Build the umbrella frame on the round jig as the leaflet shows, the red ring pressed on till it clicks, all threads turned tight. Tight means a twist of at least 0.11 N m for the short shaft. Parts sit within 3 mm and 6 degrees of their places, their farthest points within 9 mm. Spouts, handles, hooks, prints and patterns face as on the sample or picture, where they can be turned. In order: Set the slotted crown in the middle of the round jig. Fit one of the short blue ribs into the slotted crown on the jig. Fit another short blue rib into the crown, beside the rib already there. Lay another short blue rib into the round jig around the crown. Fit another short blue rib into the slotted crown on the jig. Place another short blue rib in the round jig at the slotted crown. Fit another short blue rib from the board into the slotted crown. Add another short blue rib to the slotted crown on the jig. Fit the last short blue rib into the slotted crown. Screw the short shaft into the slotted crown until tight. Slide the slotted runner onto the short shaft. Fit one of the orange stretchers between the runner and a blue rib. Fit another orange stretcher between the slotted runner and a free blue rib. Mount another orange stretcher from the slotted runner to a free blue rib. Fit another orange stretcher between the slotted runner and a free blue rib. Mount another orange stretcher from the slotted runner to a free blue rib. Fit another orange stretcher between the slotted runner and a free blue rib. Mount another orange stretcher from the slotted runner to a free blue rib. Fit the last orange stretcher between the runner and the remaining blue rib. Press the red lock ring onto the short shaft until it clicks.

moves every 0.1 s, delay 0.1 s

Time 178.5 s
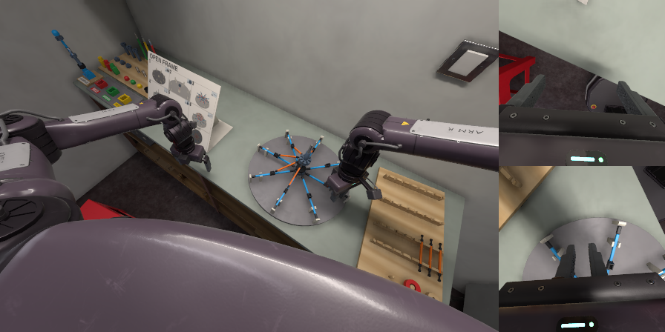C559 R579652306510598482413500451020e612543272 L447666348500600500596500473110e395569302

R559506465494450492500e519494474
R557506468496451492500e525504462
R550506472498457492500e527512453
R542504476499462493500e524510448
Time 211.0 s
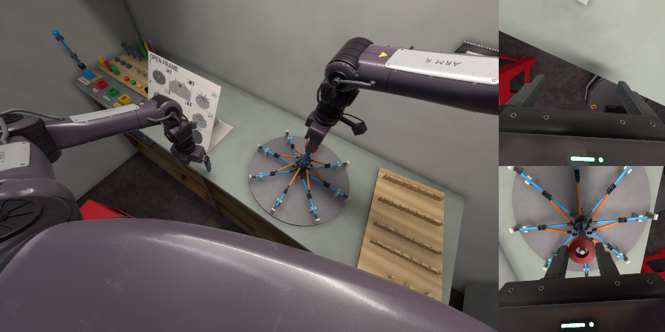C559 R554628343499600500440499420041e594533286 L447666348500600500596500473110e396568303

R501525498
R501524498e496512504
R501521498e495510504
R500516498
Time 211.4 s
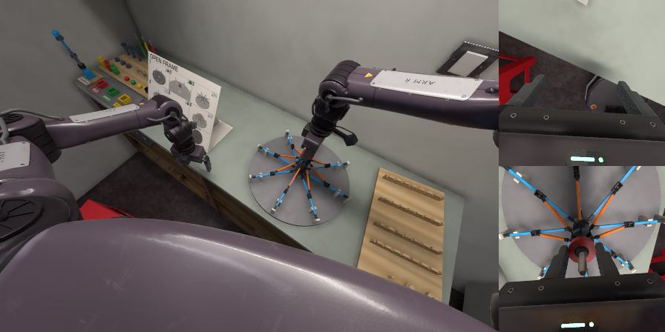C559 R554640343499600500440499420041e593539287 L447666348500600500596500473110e396568302

R500509499
R501504499500500500510
R501501498500500500507
hold
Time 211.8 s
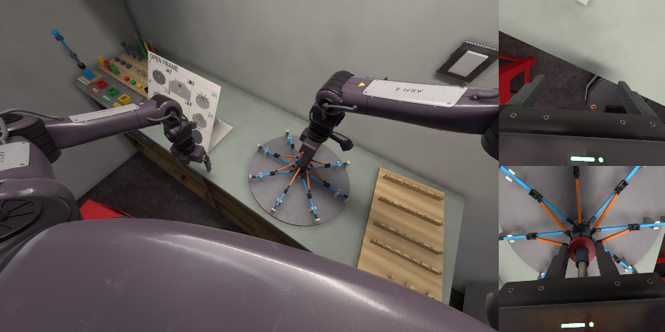C559 R554644344499600500440499420041e592542288 L447666348500600500596500473110e396568303

hold
hold
hold
hold
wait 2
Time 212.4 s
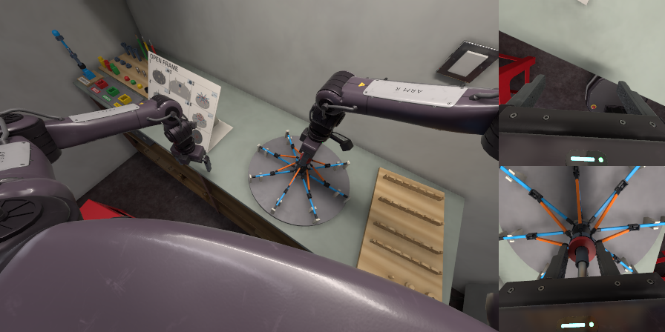C559 R554645343499600500440500420048e592542288 L447666348500600500596500473110e396568303

hold
R501497499
R501494499
R500493499
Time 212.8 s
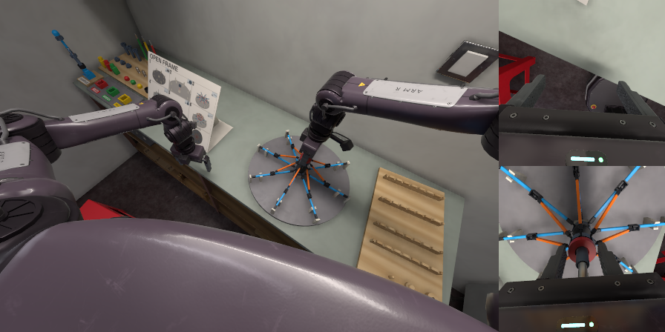C559 R554644344499600500440499420048e592542288 L447666348500600500596500473110e396568302

R500493498
R500493498
hold
hold
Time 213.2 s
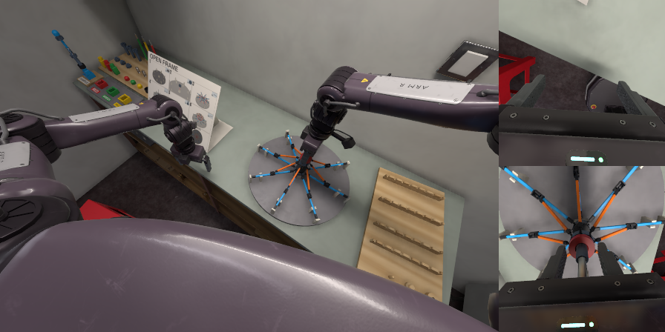C559 R553641343499600500440499420048e592540288 L447666348500600500596500473110e396568303

R501500499500500499473
hold
hold
hold
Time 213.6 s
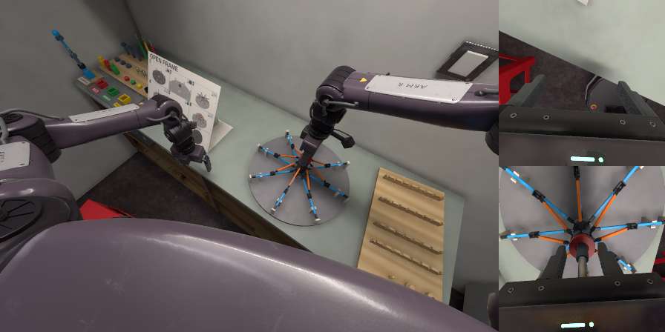C559 R554642344500600500440500420044e592540288 L447666348500600500596500473110e396568302

hold
hold
hold
R500501498
R500502498
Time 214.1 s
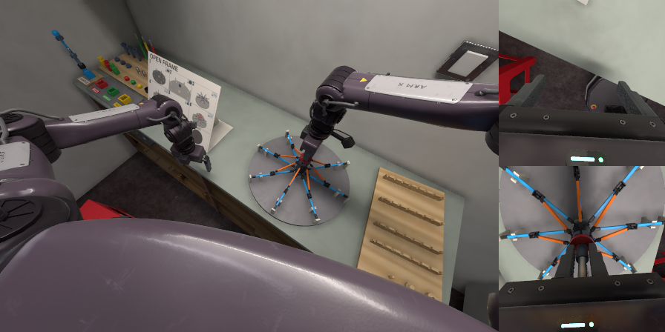C559 R554642344500600500440500420021e592540288 L447666348500600500596500473110e396568303

R501503499
R501504499
hold
hold
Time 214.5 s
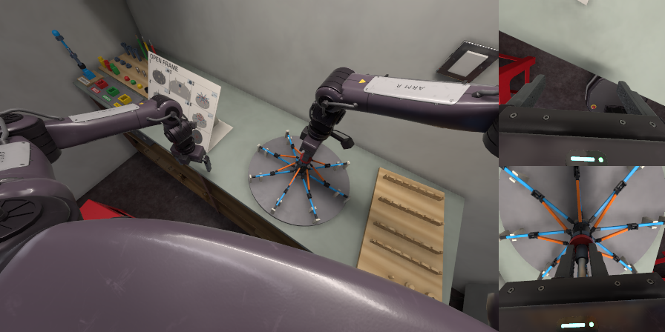C559 R554643344500600500440500420021e592541288 L447666348500600500596500473110e396568303

hold
R501504498
R501505498
R501509498
R501513498
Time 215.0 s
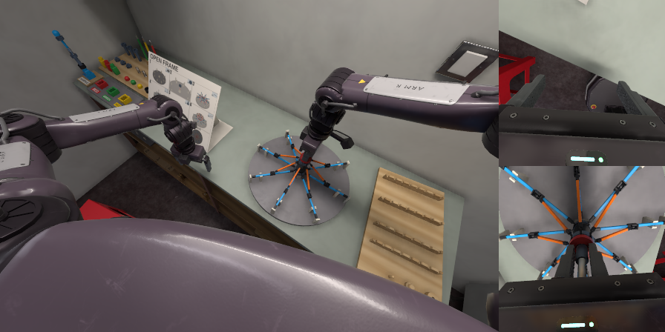C559 R554643344500600500440500420021e592541289 L447666348500600500596500473110e396568303

R501517498
R501520498
R502522498
R502522498
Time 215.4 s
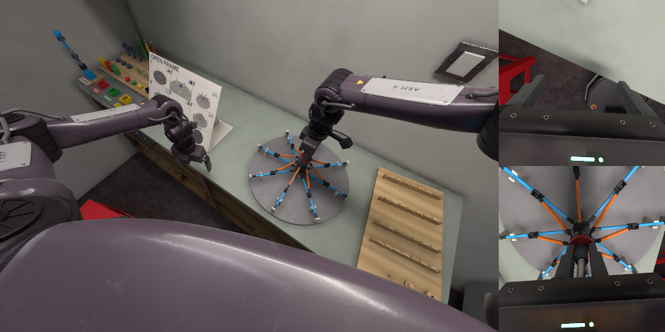C559 R554643346500600500440501420021e591542291 L447666349500600500596500473110e397569305

hold
hold
R502521498
R502518498
R502513497
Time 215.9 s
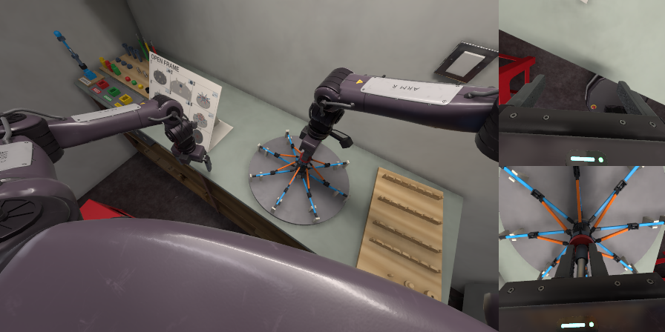C559 R554643346500600500440500420021e591542291 L447666349500600500596500473110e397569305

R501507497
R501505498
R501503498
hold
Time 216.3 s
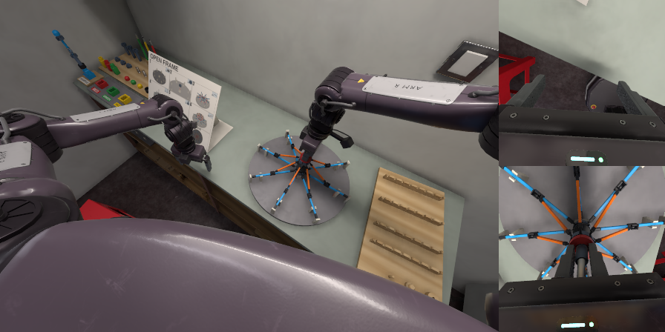C559 R554643344500600499440499420021e591541289 L447666348500600500596500473110e396568303

hold
hold
hold
R501501498
R501499498
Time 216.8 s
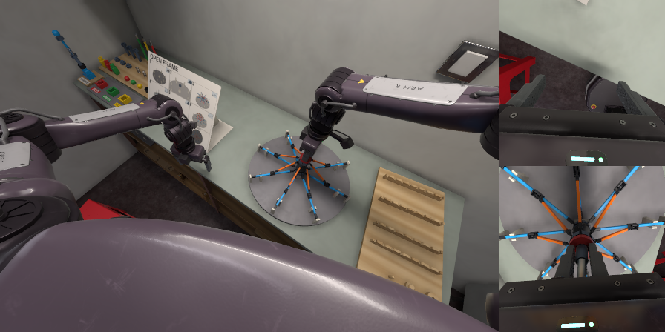C559 R553643344500600500440500420021e592541289 L447666348500600500596500473110e396568303

R501498498
R501496499501500501527
hold
R501499498500500500500
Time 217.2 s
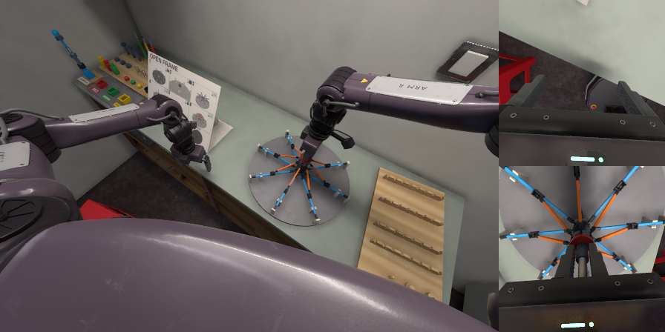C559 R554642344499600500440500420021e592541288 L447666348500600500596500473110e396568302

hold
hold
hold
hold
R500502498
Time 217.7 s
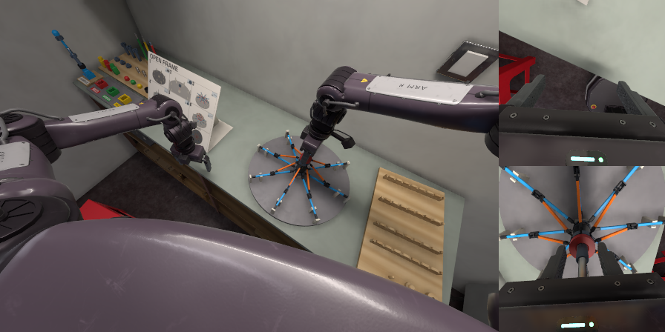C559 R554642344500600500440500420048e592541288 L447666348500600500596500473110e396568302

R500505498e495502503
R501506499e495503503
R501505499e497504502
R501504499e496502502
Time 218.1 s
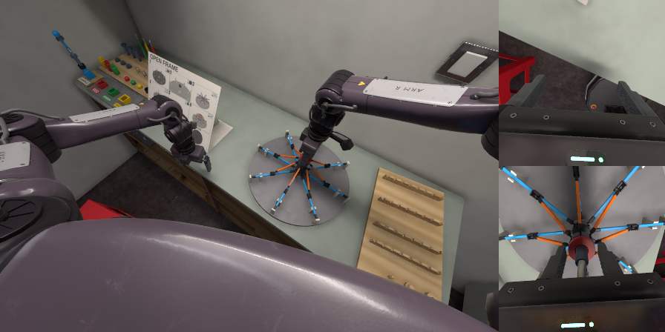C559 R553644344500600500440500420048e592542288 L447666348500600500596500473110e396568303

Re496500502
R500499498
R500499498500500500460
R501499499500500500460
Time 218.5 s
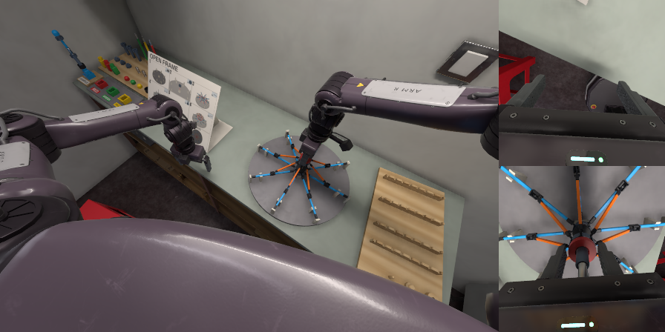C559 R553645343500600500440500420048e591541288 L447666348500600500596500473110e396568302

R501499499500500500460
hold
R500500498500500500490
R500500498500500500490
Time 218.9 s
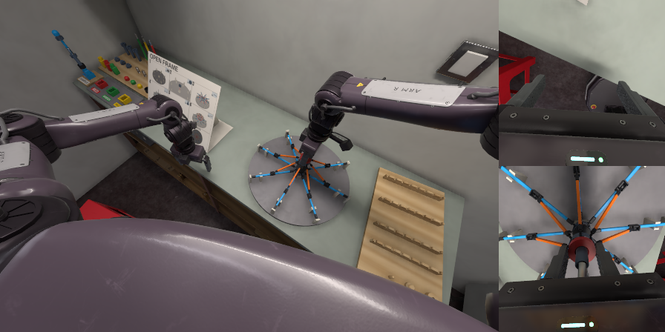C559 R554645344500600500440500420041e591541288 L447666348500600500596500473110e396568302

R501499498500500500490
hold
R501498499
R500497499
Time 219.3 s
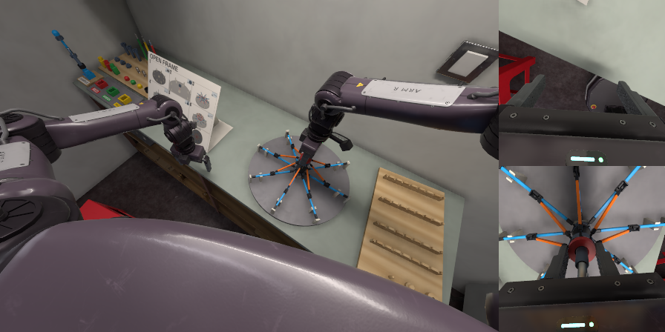C559 R554645343500600500440500420041e591541288 L447666348500600500596500473110e396568302

R500497499
hold
hold
R501500498
R501502498
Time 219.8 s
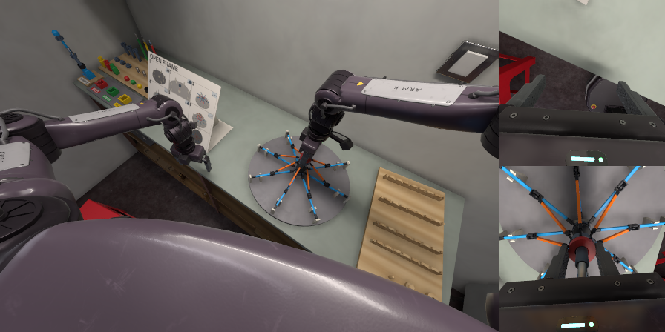C559 R553644344500600500440500420041e591541288 L447666348500600500596500473110e396568302

hold
R501501499501500500519
hold
hold
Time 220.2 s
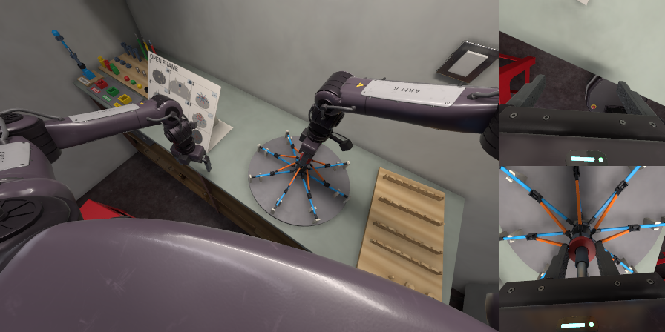C559 R553645343500600500440500420041e591541288 L447666348500600500596500473110e396568302

hold
hold
hold
R500498498
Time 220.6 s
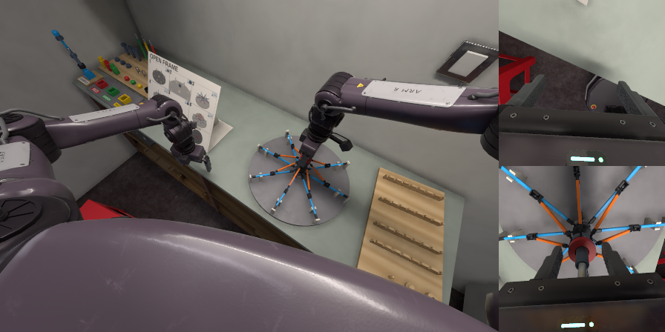C559 R554645344500600500440500420060e591541288 L447666348500600500596500473110e396568302

R500495498
R501490499
R501479499
R501468498
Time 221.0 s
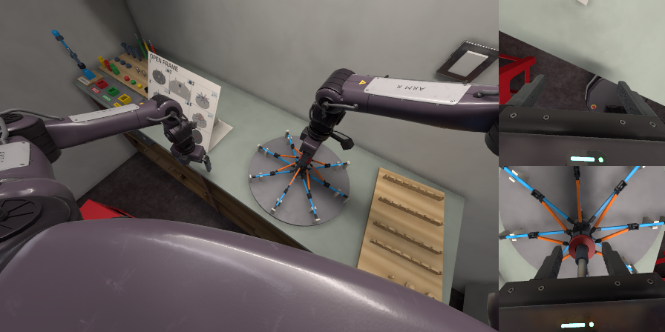C559 R554642343500600500440500420060e592540288 L447666348500600500596500473110e396568302

R500459498
R500456499
R500455499
R501459498e495474495
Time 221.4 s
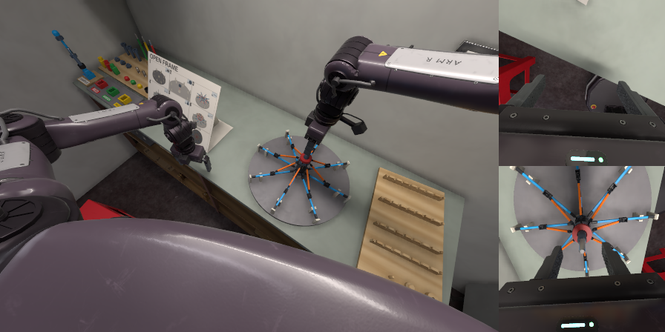C559 R553624344500600501440501420060e594532285 L447666348500600500596500473110e396568303

R501470499e492475496
R501481499e493484498
R500491498
hold
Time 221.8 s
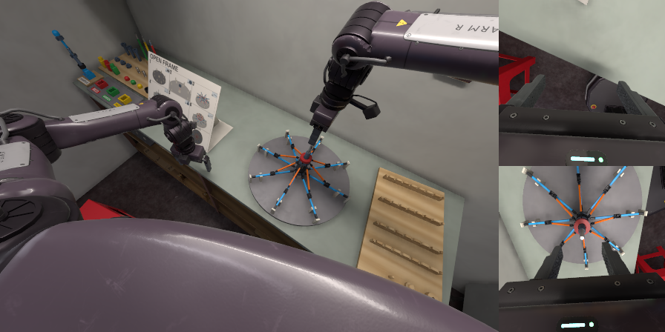C559 R554612344500600501440501420060e593522283 L447666348500600500596500473110e396568303

hold
hold
hold
hold
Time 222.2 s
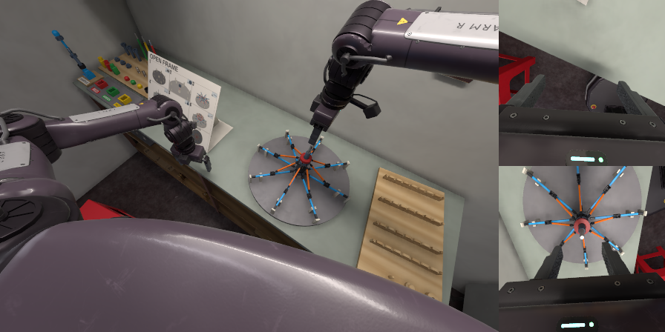C559 R553612343500600500440500420060e592522283 L447666348500600500596500473110e396568303

hold
hold
hold
hold
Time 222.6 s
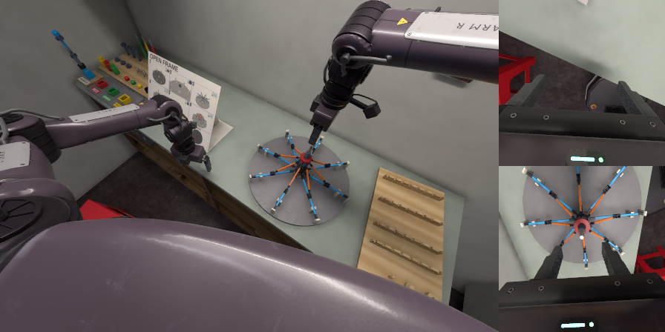C559 R553612344500600500440500420060e592522283 L447666348500600500596500473110e396568303

hold
hold
hold
R501499499
done
